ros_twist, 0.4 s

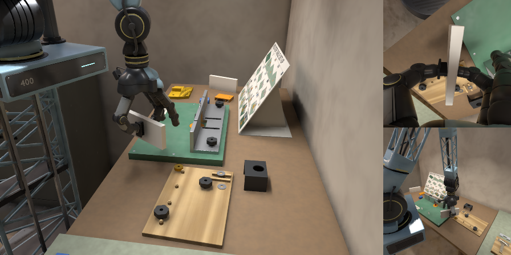R 430 90 147, 0 0 -100, 21 98 0, 28, tips 0 -27 157, 30 95 176, 0 23 160, -30 95 176. Base. Camera 942 -490 518, -47 77 -44, 86 52 -1

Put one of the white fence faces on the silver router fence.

twist: {linear: {x: -0.019, y: 0.128, z: 0.016}, angular: {x: -0.01, y: -0.01, z: 1.38}}
gripper: {position: 0.013}
thumb: {thumb_x: 0.000, thumb_y: 0.000, thumb_z: 0.000}
index: {index_x: 0.000, index_y: 0.000, index_z: 0.000}
middle: {middle_x: 0.000, middle_y: 0.000, middle_z: 0.000}
ring: {ring_x: 0.000, ring_y: 0.000, ring_z: 0.000}
cmd_vel: {linear: {x: 0.000, y: 0.000}, angular: {z: 0.000}}
